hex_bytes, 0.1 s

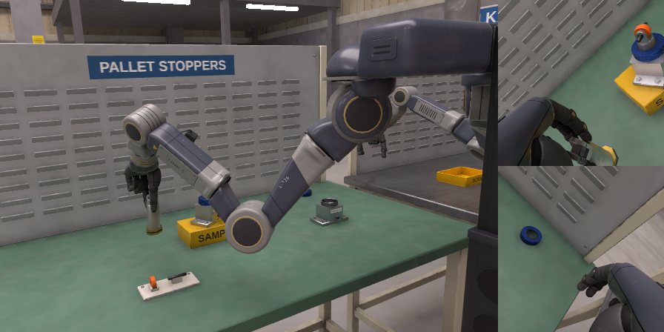R 447 283 1413, 1 100 0, -63 1 77, 80, tips 15 -1 125, 24 94 125, 6 94 125, -10 40 66, -21 39 59. L -248 288 904, -1 100 0, 38 0 -92, 21, tips 15 -27 124, 24 -63 125, 6 -63 125, -10 -43 56, -22 -42 51. Base. Camera 455, -1 22 98, 100 4 0

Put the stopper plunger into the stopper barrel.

8008008008008008002B28008008008008008008008008008008008008008008009117D07917FF802856EF7800800800800800800800800800800800800800800800800800800
